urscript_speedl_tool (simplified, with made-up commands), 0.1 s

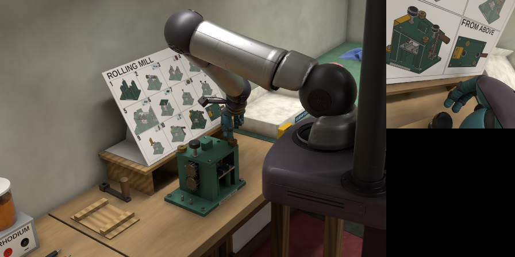R 73 715 1461, 0 100 0, -10 0 100, 41, tips 15 19 124, 24 74 125, 6 75 125, -10 41 66, -21 39 60. Camera 798, -3 42 91, 100 6 0

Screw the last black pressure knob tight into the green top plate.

speedl(in_tool([-0.007, -0.001, 0.039, 0.00, 0.00, 0.00]), a=5)
rq_move(146)
set_thumb([0.000, 0.000, 0.000])
set_index([0.000, 0.000, 0.000])
set_middle([0.000, 0.000, 0.000])
set_ring([0.000, 0.000, 0.000])
set_little([0.000, 0.000, 0.000])
